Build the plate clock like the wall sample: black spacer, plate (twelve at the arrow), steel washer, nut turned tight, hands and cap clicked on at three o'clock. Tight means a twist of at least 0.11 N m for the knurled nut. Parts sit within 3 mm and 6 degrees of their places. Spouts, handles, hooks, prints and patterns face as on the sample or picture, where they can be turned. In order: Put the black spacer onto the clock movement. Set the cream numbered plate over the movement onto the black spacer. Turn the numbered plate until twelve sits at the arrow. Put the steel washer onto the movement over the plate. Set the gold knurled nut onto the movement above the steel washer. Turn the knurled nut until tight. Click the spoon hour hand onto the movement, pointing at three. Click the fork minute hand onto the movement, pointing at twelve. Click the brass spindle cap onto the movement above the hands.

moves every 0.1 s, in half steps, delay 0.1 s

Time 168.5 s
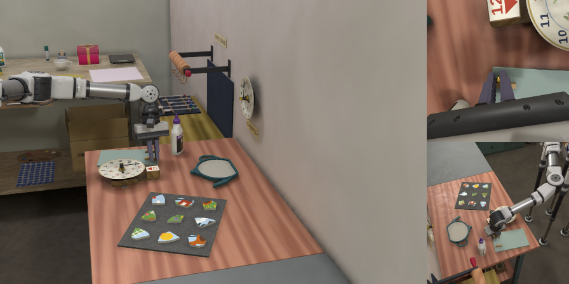C522 R452678641507598480406500466009e366604616

R485444485500486500500
R471432469500476500500
R453434449500468502500
R438448434500466502500
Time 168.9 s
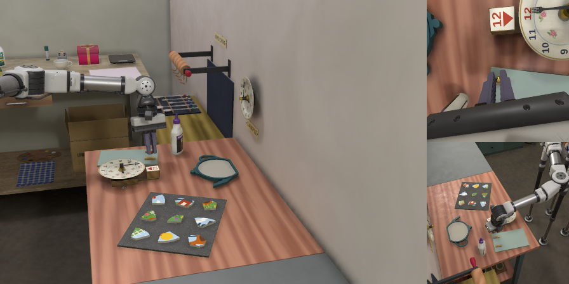C522 R449669638509598482410500457009e359599618

R429464425500464502500
R427476423498464500500
R431488425498466500500e407500489
R436496432498470500500
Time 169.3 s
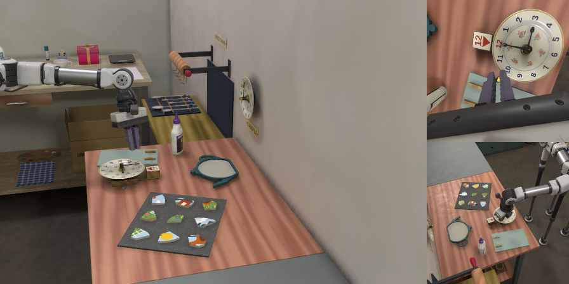C522 R436661623513598485423501436009e338594619

R453502447498478502500
R469506465498484502500
R486504483
R495502493
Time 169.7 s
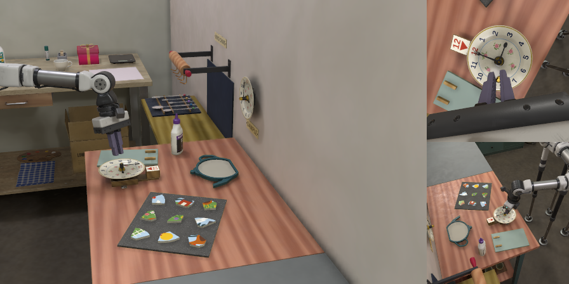C522 R426661612516598487435500424009e325595616

hold
hold
R511500491
R522502484
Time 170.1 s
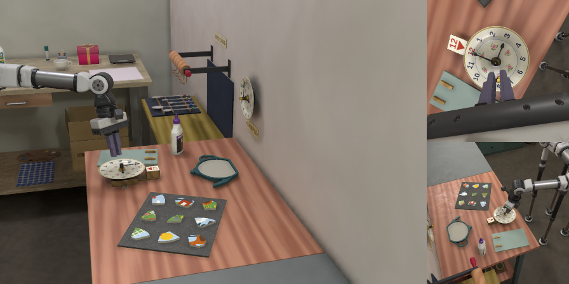C522 R426661611516598486436500424009e326595616

R528506479
R526510480
R517510488
R507508495
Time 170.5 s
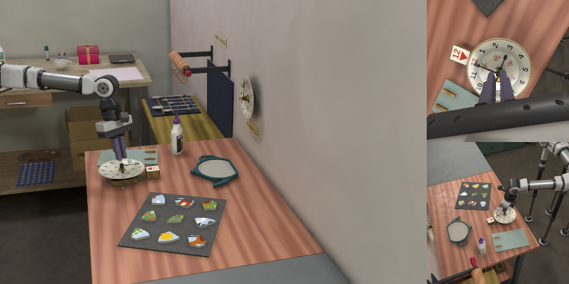C522 R431662607516598486435500424009e330595617

R502508500
R500508500
R500508500
R500508500
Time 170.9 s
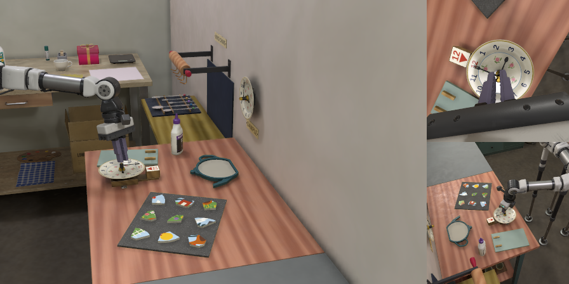C522 R431664607516598486435500424009e331597617

R500510500
R500510500
hold
hold
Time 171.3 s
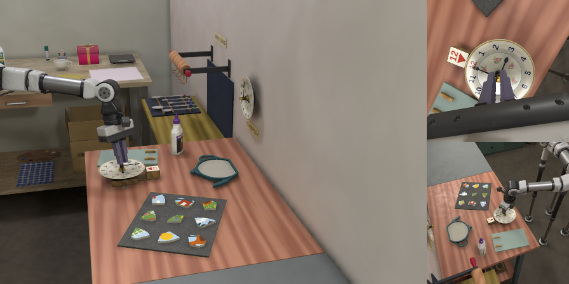C522 R431665607516598486435500424009e331597617

R502512500
R502520498
R502526498
R504532498
R504538498
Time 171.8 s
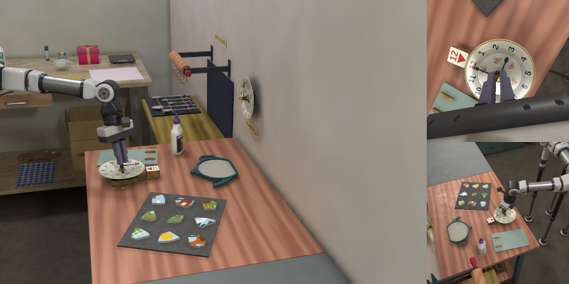C522 R431665607516598487435500424009e331597617

R504542496
hold
R504540496
R504532498
R502522498
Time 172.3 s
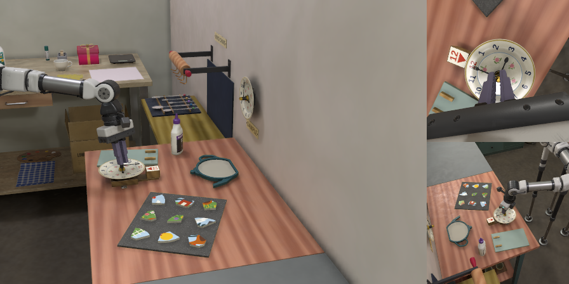C522 R431665607516598487435501424009e332597617

R502512498
R502504500
R502498500
R502494500
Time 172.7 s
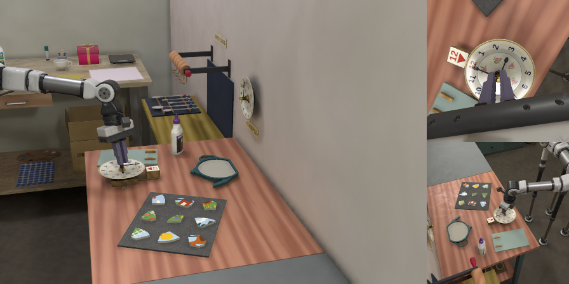C522 R431665607516598487435500424009e331597617

R500494500
hold
hold
hold
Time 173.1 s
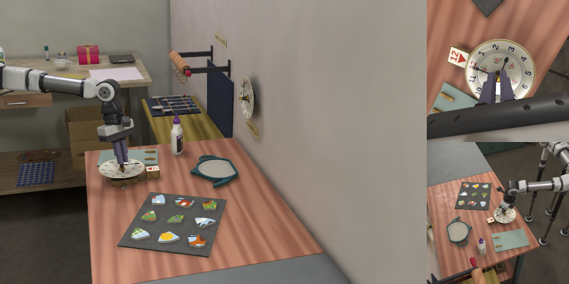C522 R431665607516598486435500424009e331597617

R500502500500500500510
R500504500
R500504500
hold
hold
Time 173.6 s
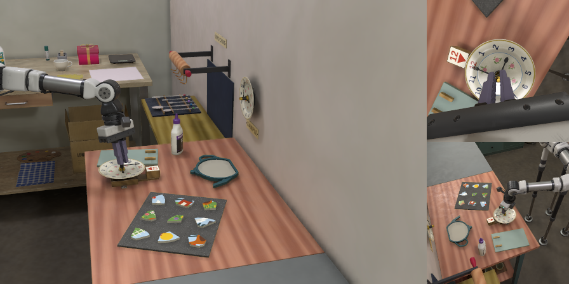C522 R431665607516598486435500424009e331597617

hold
hold
hold
R500488500500500500540
R498472502
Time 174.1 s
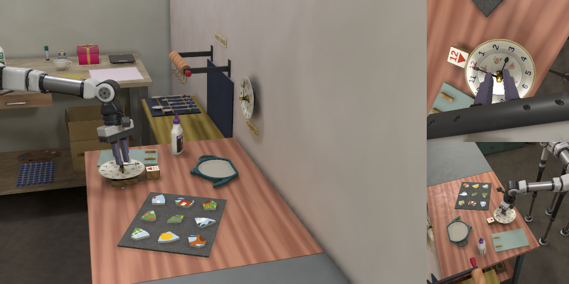C522 R431665607516598486435500424026e331597617

R489452509
R476440518
R467436527
R463442531
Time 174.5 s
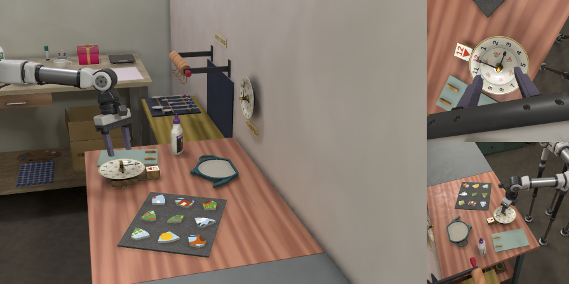C522 R427653610516598487436500424059e327591617

R469456525
R480470518
R489486509
hold
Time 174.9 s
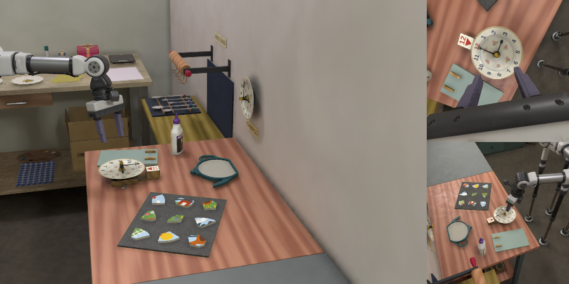C522 R423647615516598486436500424059e322587616

hold
hold
hold
hold
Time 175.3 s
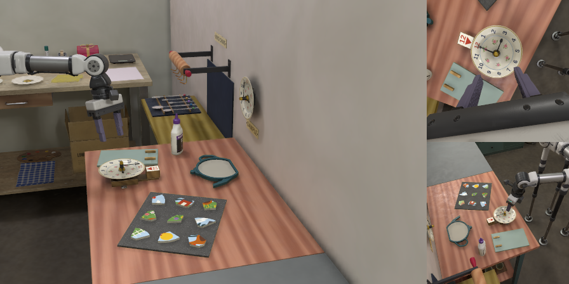C522 R423647614516598486435500424059e322587616

hold
hold
hold
hold
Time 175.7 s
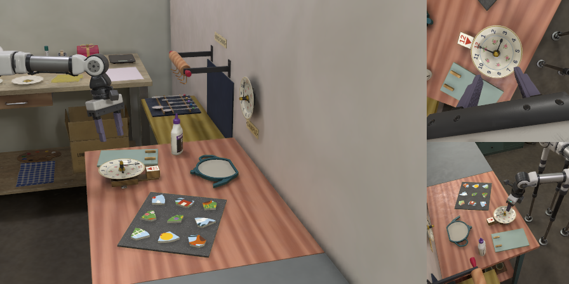C522 R423647614516598486435500424059e322587616

done
